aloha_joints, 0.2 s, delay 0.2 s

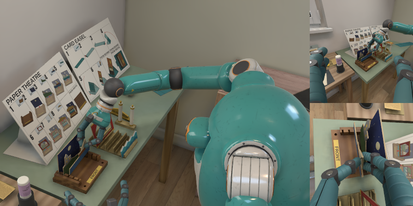R joints 63 40 -45 95 -118 71 -115, 556 -50 881, 31 41 -86, 95 -21 24, 0, tips 0 -8 145, 12 7 146, -12 8 146. L joints 1 32 36 127 -73 68 -137, 379 292 1052, 62 -78 -8, -78 -62 -4, 126, tips 0 75 145, 12 -74 147, -12 -74 147. Torso joints 470. Base. Camera 147 896 1790, 14 -81 -57, -97 -23 9
[0.011, 0.563, 0.635, 2.218, -1.268, 1.188, -2.395, 1.00, 0.000, 0.075, 0.145, 0.012, -0.074, 0.147, -0.012, -0.074, 0.147, 1.098, 0.693, -0.783, 1.650, -2.055, 1.239, -2.005, 0.00, 0.000, -0.008, 0.145, 0.012, 0.007, 0.146, -0.012, 0.008, 0.146, 0.470, 0.000, 0.000, 0.000]

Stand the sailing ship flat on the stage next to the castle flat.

[0.010, 0.562, 0.634, 2.217, -1.268, 1.188, -2.396, 1.00, 0.000, 0.075, 0.145, 0.012, -0.074, 0.147, -0.012, -0.074, 0.147, 1.075, 0.685, -0.769, 1.661, -2.092, 1.236, -1.999, 0.00, 0.000, 0.002, 0.141, 0.012, -0.001, 0.143, -0.012, 0.001, 0.143, 0.470, 0.000, 0.000, 0.000]
